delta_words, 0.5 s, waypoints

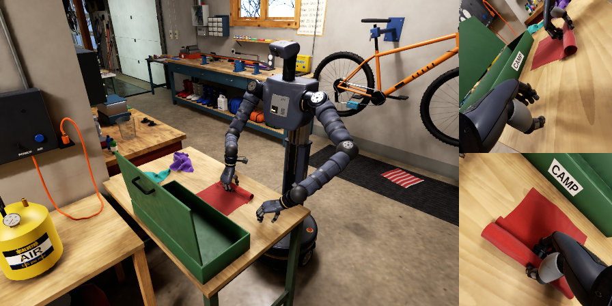R 8 899 1298, 34 90 27, -59 43 -68, 26, tips 16 25 125, 21 67 126, 4 66 125, -12 63 122, -27 63 110. L 160 894 1023, -13 99 5, 94 14 -30, 37, tips 15 -21 124, 21 -73 125, 4 -73 125, -13 -74 121, -28 -76 109. Base. Camera 926, -1 46 89, 100 2 0

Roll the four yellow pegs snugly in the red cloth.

R up 2 near 1 tipaway 11 tipright 12 close 15t500510498i500493498m500501500r499498500l500500500 L right 0 open 1t500500500i500500500m500500500r500501500l500501500 B500500500
